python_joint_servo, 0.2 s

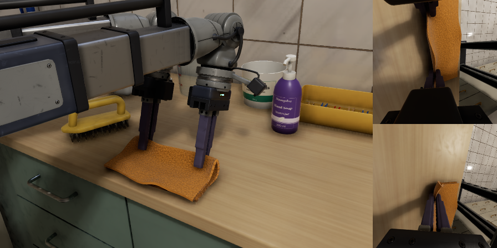R joints 13 70 82 -5 -110 -104, 504 -296 28, -35 -1 -94, -94 0 35, 5. L joints -32 101 128 11 -107 -56, 503 -161 28, -35 0 -94, -94 0 35, 5. Torso joints 642. Camera 49 -584 368, 74 51 -44, 55 -83 -4
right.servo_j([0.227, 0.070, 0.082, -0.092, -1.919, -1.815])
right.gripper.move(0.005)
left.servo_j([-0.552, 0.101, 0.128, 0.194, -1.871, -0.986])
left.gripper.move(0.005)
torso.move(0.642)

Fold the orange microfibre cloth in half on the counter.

right.servo_j([0.222, 0.075, 0.087, -0.089, -1.915, -1.809])
right.gripper.move(0.000)
left.servo_j([-0.543, 0.106, 0.132, 0.189, -1.871, -0.997])
left.gripper.move(0.000)
